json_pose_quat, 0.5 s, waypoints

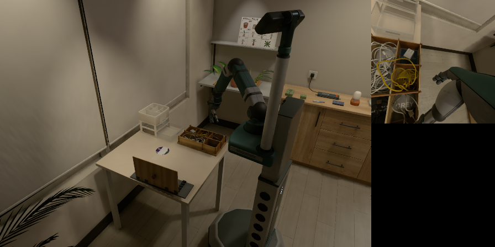R 483 -294 164, -41 31 -86, 69 -51 -51, 96, tips 15 -12 123, 24 106 124, 6 107 125. Base. Camera -329 1239 1151, 50 -70 -51, -82 -58 0
{"arm": {"position": [0.483, -0.294, 0.164], "rotation": [0.238, -0.861, -0.433, 0.120], "gripper": 0.096, "thumb": [0.015, -0.012, 0.123], "index": [0.024, 0.106, 0.124], "middle": [0.006, 0.107, 0.125]}, "base": [0.000, 0.000, 0.000]}

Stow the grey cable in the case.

{"arm": {"position": [0.469, -0.292, 0.160], "rotation": [0.216, -0.859, -0.449, 0.117], "gripper": 0.087, "thumb": [0.015, -0.002, 0.124], "index": [0.024, 0.098, 0.125], "middle": [0.006, 0.101, 0.125]}}
